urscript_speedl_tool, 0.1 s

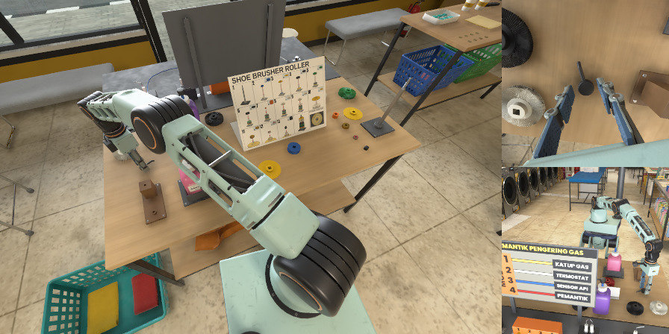R -436 668 485, 2 100 0, 74 -1 -67, 46. Camera 1502, 0 82 58, 100 0 0

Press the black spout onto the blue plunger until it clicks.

speedl(in_tool([0.001, -0.002, 0.011, 0.00, 0.00, 0.00]), a=5)
rq_move(170)
